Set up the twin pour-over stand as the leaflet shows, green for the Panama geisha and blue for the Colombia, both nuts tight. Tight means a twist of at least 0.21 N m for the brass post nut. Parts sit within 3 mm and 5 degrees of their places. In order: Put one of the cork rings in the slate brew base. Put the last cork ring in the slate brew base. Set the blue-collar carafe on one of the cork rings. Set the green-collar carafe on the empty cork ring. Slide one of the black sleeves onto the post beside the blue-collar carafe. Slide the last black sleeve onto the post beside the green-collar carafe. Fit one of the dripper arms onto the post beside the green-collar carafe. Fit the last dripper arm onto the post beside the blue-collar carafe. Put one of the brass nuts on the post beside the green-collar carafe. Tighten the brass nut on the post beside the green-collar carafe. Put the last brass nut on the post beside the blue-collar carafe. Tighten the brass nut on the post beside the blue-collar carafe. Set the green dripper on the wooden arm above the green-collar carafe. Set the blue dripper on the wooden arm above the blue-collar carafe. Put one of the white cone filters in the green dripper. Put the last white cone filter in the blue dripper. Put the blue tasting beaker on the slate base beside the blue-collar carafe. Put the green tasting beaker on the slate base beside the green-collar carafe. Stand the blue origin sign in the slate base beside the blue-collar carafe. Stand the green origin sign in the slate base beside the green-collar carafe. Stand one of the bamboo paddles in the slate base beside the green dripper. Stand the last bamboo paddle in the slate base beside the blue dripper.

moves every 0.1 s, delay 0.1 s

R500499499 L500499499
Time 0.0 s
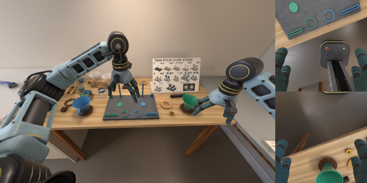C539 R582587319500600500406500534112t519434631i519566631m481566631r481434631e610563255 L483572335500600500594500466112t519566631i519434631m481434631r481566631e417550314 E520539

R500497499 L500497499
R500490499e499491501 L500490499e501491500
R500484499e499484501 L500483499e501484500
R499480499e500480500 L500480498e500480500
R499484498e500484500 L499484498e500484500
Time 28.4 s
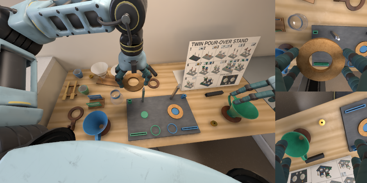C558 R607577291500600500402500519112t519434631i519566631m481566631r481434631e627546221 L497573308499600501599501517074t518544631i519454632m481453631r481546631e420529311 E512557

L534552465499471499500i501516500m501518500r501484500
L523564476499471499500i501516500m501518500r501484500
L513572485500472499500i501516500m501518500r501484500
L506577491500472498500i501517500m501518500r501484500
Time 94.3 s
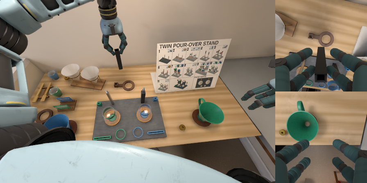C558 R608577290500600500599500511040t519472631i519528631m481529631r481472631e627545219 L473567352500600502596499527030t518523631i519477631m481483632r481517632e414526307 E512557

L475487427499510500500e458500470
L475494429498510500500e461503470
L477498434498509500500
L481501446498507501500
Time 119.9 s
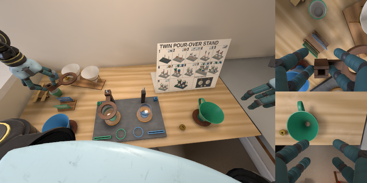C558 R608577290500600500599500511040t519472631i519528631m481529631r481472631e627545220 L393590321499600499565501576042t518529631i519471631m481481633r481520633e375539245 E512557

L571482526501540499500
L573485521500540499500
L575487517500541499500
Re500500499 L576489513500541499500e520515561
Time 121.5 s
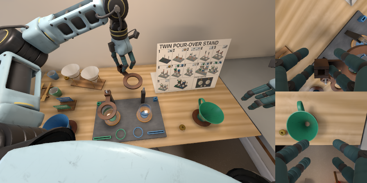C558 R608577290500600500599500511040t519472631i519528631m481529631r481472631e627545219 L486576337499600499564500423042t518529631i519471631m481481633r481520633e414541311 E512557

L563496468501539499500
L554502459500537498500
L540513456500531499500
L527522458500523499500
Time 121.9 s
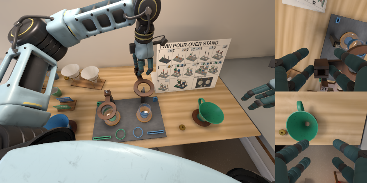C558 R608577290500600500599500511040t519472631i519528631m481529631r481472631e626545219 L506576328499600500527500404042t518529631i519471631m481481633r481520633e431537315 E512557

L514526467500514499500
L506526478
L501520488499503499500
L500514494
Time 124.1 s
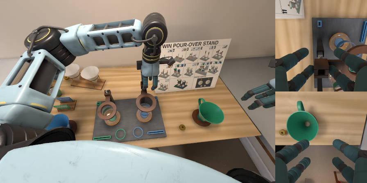C558 R608577290500600500599500511040t519472631i519528631m481529631r481472631e627545219 L511586318501600496510496401042t518529631i519471631m481481633r481520633e435542317 E512557

L499508499
L499511499
L499514499
L499515499
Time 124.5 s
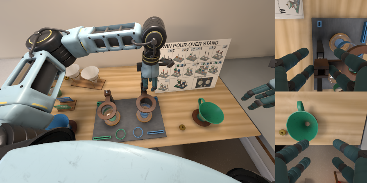C558 R608577290500600500599500511040t519472631i519528631m481529631r481472631e627545219 L511590318501600496510496401042t518529631i519471631m481481633r481520633e434544317 E512557

L499516499
L498516499
L498515499
L498513499
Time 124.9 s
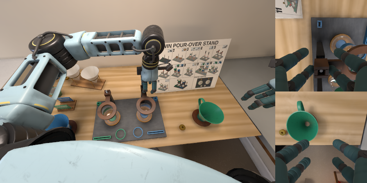C558 R608577290500600500599500511040t519472631i519528631m481529631r481472631e627545219 L511594318501600496510496401042t518529631i519471631m481481633r481520633e434546317 E512557

L499511499
L499508499
L498506499
hold
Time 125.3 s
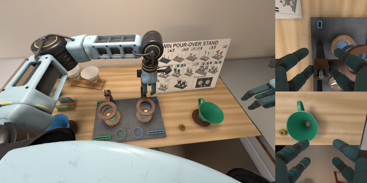C558 R608577290500600500599500511040t519472631i519528631m481529631r481472631e626545219 L511597318501600496510496401042t518529631i519471631m481481633r481520633e434548317 E512557

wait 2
Lm500507498r500493498
Lm500502499r500498499
Lt500501500i500499500m500499500r500501500
Lt500504500i500496500m500497500r500503500
Lm500496500r500505500
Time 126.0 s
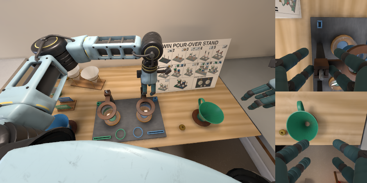C558 R608577290500600500599500511040t519472631i519528631m481529631r481472631e626545219 L511598318501600496510496401043t518529631i519471631m481480633r481520633e434548317 E512557

Lt500501500i500499500r500504500
Lt500497500i500502500m500494499r500506499
Lt500497500i500502500m500491499r500508499
Lm500493499r500506498
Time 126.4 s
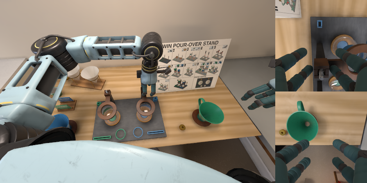C558 R608577290500600500599500511040t519472631i519528631m481529631r481472631e627545219 L511598318501600496510495401047t518532631i519468631m481476632r481525633e434548317 E512557

hold
Lr500501499
hold
L499498500
L499493500
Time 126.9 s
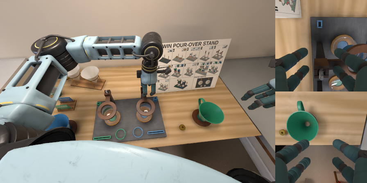C558 R608577290500600500599500511040t519472631i519528631m481529631r481472631e627545219 L511598318501600496510495401044t518530631i519470631m481469632r481531631e434548317 E512557

L499486499
L499474499m500501499
L499464499501500500500
L499462499503500500500
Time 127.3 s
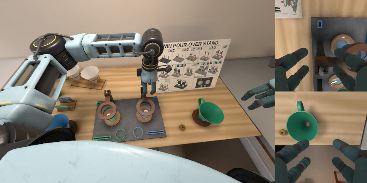C558 R608577290500600500599500511040t519472631i519528631m481529631r481472631e627545219 L511595318501600496510496401044t518530631i519470631m481470631r481531631e434547317 E512557

L499466499503500501500
L499478499503500501500
L499489499
hold
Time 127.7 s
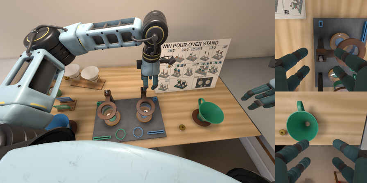C558 R608577290500600500599500511040t519472631i519528631m481529631r481472631e627545219 L511584318501600498510498401044t518530631i519470631m481470631r481531631e435541317 E512557

L499500499501500500500
hold
hold
hold
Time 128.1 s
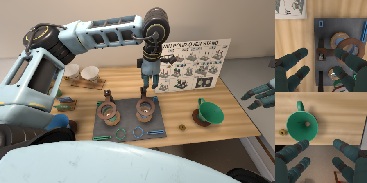C558 R608577290500600500599500511040t519472631i519528631m481529631r481472631e627545219 L511583318500600500510500401044t518530631i519470631m481470631r481531631e435541317 E512557

B500501500
B497509500
B493523500
B489535499
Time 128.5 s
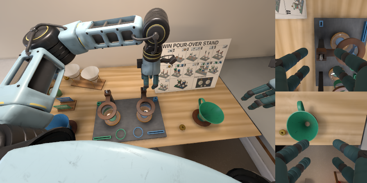C558 R608578290499600500599501511040t519472631i519528631m481529631r481472631e626545219 L511584318500600500510500401044t518530631i519470631m481470631r481531631e434541316 E512557

B488538499
L495499499 B491529500
hold
hold
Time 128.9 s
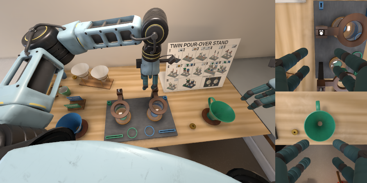C557 R609576290501600501599499511040t519472631i519528631m481529631r481472631e630545220 L512583318501600500510500401044t518530631i519470631m481470631r481531631e438541317 E512557

hold
hold
hold
hold
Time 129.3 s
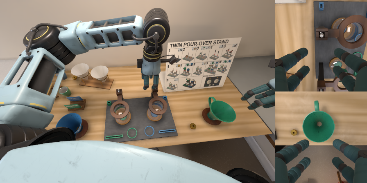C558 R608578290499600500599501511040t519472631i519528631m481529631r481472631e625545219 L511583318500600500510500401044t518530631i519470631m481470631r481531631e434541316 E512557

hold
hold
hold
hold
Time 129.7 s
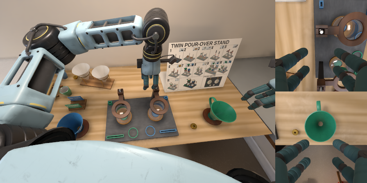C558 R608577290500600500599500511040t519472631i519528631m481529631r481472631e627545219 L511583318500600500510500401044t518530631i519470631m481470631r481531631e436541317 E512557

hold
L493499501500497500500t500498500i500502500m500502500r500498500
L488500503500494500500t500495500i500510500m500504500r500495500
L476500509500486500500i500505500
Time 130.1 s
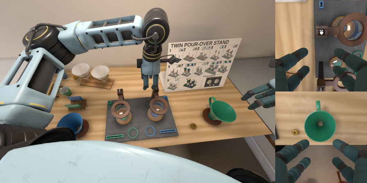C558 R608577290500600500599500511040t519472631i519528631m481529631r481472631e627545219 L511583318500600500511500401044t518530631i519470631m481471631r481530631e435541317 E512557

L462500514500478500500t500495500i500505500m500504500r500495500
L447499520500469500500t500496500i500504500m500504500r500495500
L436499523500463500500t500496500m500504500r500495500
L430499526500459501500m500504500r500496500
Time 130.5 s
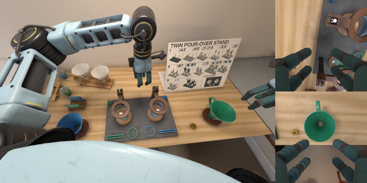C558 R608577290500600500599500511040t519472631i519528631m481529631r481472631e626545219 L501583322501600500530500405031t518524631i519476631m481475631r481525631e425542315 E512557

L427500527500458501500i500503499m500502500r500497499
L426500528500457501500t500495499i500508498m500507499r500492498
L426500528500456501500t500499500i500502500m500501500r500497500
L425500528500456501500t500496499i500506499m500506499r500493499
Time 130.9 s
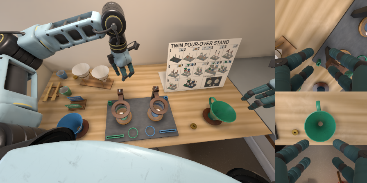C558 R608577290500600500599500511040t519472631i519528631m481529631r481472631e627545219 L480583330501600500568499426024t518520631i519481630m481479631r481520630e408543308 E512557

L425500528500456501500t500502501i500496501m500499501r500503501
L425500528500456501500
L425499528500456501500i500496501e471499470
L425499528500456501500
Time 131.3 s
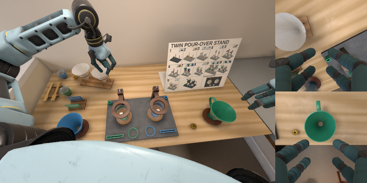C558 R608577290500600500599500511040t519472631i519528631m481529631r481472631e627545219 L455584340501600500596499471023t518520631i519481631m481481631r481519631e392545295 E512557

L425499528500456501500m500499500
L425500528500456501500
L426500528501456501500
L426500528501456501500
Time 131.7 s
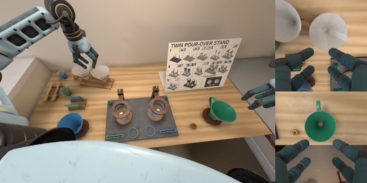C558 R608577290500600500599500511040t519472631i519528631m481529631r481472631e627545219 L434583348501600499599499512025t518521631i519480631m481480631r481520631e387544289 E512557

L426500528501456502500
L426501528500456502500
L426504528500456502500
L429512527500456501500
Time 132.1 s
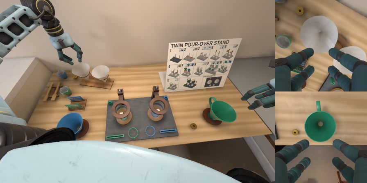C558 R608577290500600500599500511040t519472631i519528631m481529631r481472631e627545219 L409584358501600499580500560025t518521631i519480631m481480631r481520631e386545287 E512557

L433522525501456501500
L443537521501456502500
L454550517501456502500
L468561511501457502500
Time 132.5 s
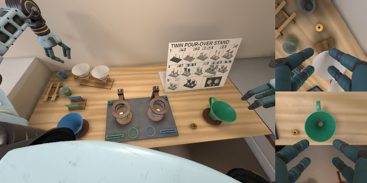C558 R608577290500600500599500511040t519472631i519528631m481529631r481472631e627545219 L391589365501600499549500587025t518521631i519480631m481480631r481520631e388546289 E512557

L480565507501459502500e505513507
L489562503501464502500e505514506
L495554501501471501500
L499541500501480501500
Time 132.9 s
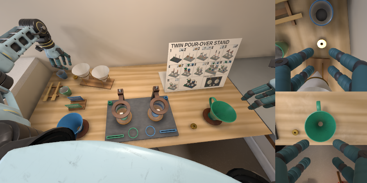C558 R608577290500600500599500511040t519472631i519528631m481529631r481472631e627545219 L383608368500600499507501600025t518521631i519480631m481480631r481521631e390550292 E512557

L500528499
L500515499501495500500
L501506499501498500500
hold
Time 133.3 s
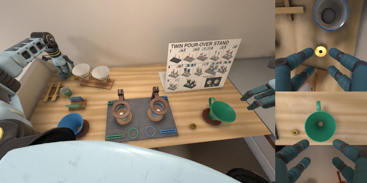C558 R608578290500600500599500511040t519472631i519528631m481529631r481472631e627546219 L382620368500600499490501599025t518521631i519480631m481480631r481520631e391554293 E512557

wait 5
L501499499
hold
hold
hold
L501505499
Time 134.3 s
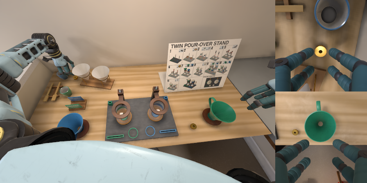C558 R608578290500600500599500511040t519472631i519528631m481529631r481472631e627546219 L382620368500600500489500599025t518521631i519480631m481480631r481520631e390554292 E512557

L502512498
L502522498
L502528498
L502529498
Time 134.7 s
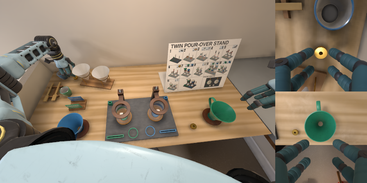C558 R608578290500600500599500511040t519472631i519528631m481529631r481472631e627546219 L383624368500600500489500599025t518521631i519480631m481480631r481520631e391555293 E512557

L502527498
L501520499
L501514499
hold
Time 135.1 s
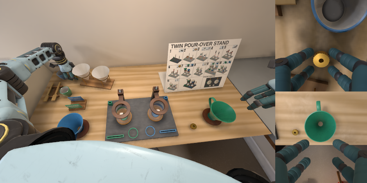C558 R608578290500600500599500511040t519472631i519528631m481529631r481472631e627546219 L383633368500600500489500599025t518521631i519480631m481480631r481520631e392558294 E512557

hold
hold
hold
Lt500495500i500506500m500506500r500494500
Li500510500m500510500r500490500
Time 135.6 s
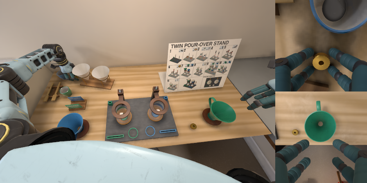C558 R608578290500600500599500511040t519472631i519528631m481529631r481472631e627546219 L383634368500600500489500599023t518520631i519480631m481480631r481520631e393559294 E512557

Lt500494500i500505500m500505500r500495500
Lt500494500i500505500m500505500r500495500
Lt500499500i500501500m500501500r500499500
Lt500496498i500507498m500507498r500493498
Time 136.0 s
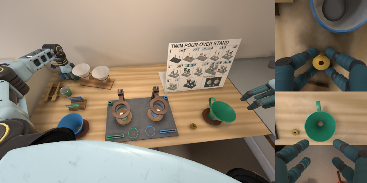C558 R608578290500600500599500511040t519472631i519528631m481529631r481472631e627546219 L383634368500600500489500599011t518513631i519487631m481487631r481513631e393559294 E512557

Lt500493497i500512496m500512496r500488496
Lt500494497i500510496m500510496r500490496
Li500507497
Lt500497499i500506498m500506498r500494498
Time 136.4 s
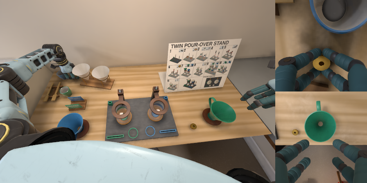C558 R608578290500600500599500511040t519472631i519528631m481529631r481472631e627546219 L383634368500600500489500599000t519509629i519493629m481493629r481507629e393559294 E512557

Lm500506498
Li500506498
Lt500497499m500506497r500493497
hold
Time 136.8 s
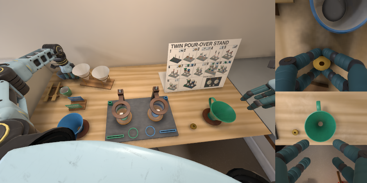C558 R608578290500600500599500511040t519472631i519528631m481529631r481472631e627546219 L383634368500600500489500599000t519509629i519494629m481493630r481507630e393559294 E512557

hold
L500495499i500505498m500505498r500494498
L500490499
L500478499
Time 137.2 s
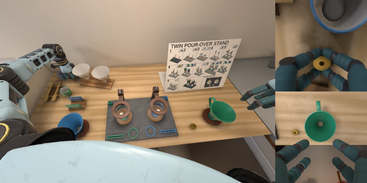C558 R608578290500600500599500511040t519472631i519528631m481529631r481472631e627546219 L383634368500600500489500599000t519509629i519494630m481494629r481507630e393559294 E512557

L500467498
L500453499
L500442499
L501434499
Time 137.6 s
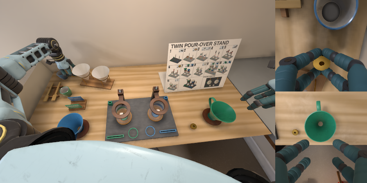C558 R608578290500600500599500511040t519472631i519528631m481529631r481472631e627546219 L383623368500600500489500599000t519509629i519494630m481493630r481507630e391556292 E512557

L501431499t500498500i500504498m500504498r500495498
L501431499
L500433499
L500439498i500503499m500503499r500496499
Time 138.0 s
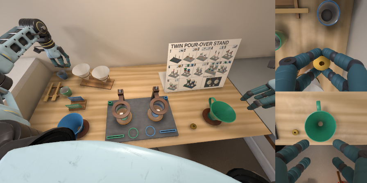C558 R608578290500600500599500511040t519472631i519528631m481529631r481472631e627546219 L383603368500600500489500599000t519509630i519493630m481493630r481507630e389550291 E512557

L500448499t500499500i500501499m500502499r500498499
L501461498t499500500i500501500m500501500r500499499
L501474499i500499500m500499500r500500499
Lt499501501
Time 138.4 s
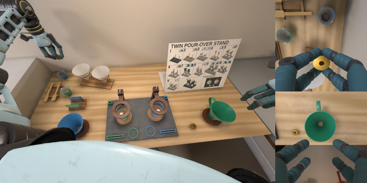C558 R608578290500600500599500511040t519472631i519528631m481529631r481472631e627546219 L383587368500600500489500599000t519509630i519493630m481493630r481508630e390546292 E512557

L500493499i500499500r500501500
L500497499
hold
Lm500499501
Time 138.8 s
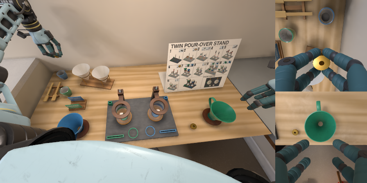C558 R608578290500600500599500511040t519472631i519528631m481529631r481472631e627546219 L383585368500600500489500599002t519510631i519491630m481492630r481509630e390545293 E512557

Lt500501500
Li500499501r500501501 B499500501
B493499510
Lm500499500 B481496526
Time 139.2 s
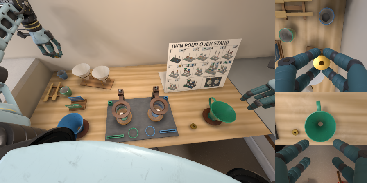C558 R608578290500600500599500511040t519472631i519528631m481529631r481472631e627546219 L383585368500600500489500599003t519510631i519491631m481491631r481509630e390545293 E512557

B468493544
B458491557
B453490565
B452489566
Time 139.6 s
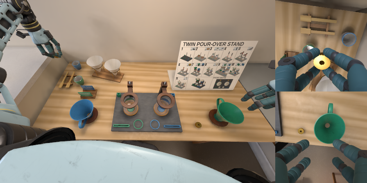C558 R608578289500600501599500511040t519472631i519528631m481529631r481472631e627546217 L383585367500600500489500599005t519511631i519490631m481490631r481510631e392545297 E512557

B455490561
B463492550
B476495534
B489498516
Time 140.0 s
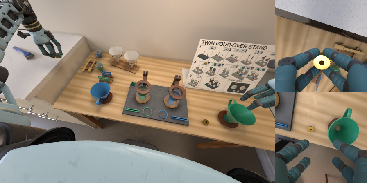C557 R608578291500600501599500511040t519472631i519528631m481529631r481472631e628546220 L383585368500600500489500599005t519511631i519490631m481490631r481510631e392545297 E512557

hold
hold
hold
hold
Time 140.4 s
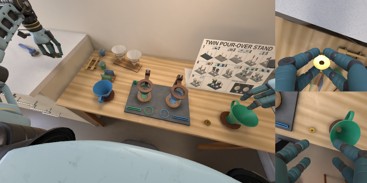C558 R608578290500600500599500511040t519472631i519528631m481529631r481472631e627545219 L383585368500600500489500599005t519511631i519490631m481490631r481510631e390545292 E512557

hold
hold
hold
hold
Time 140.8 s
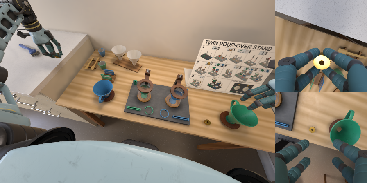C558 R608578290500600501599500511040t519472631i519528631m481529631r481472631e627546219 L383585368500600500489500599005t519511631i519490631m481490631r481510631e390545293 E512557

L505498498500499500500
L511496496500496500500
L525492494500492500500
L539489493500488500500
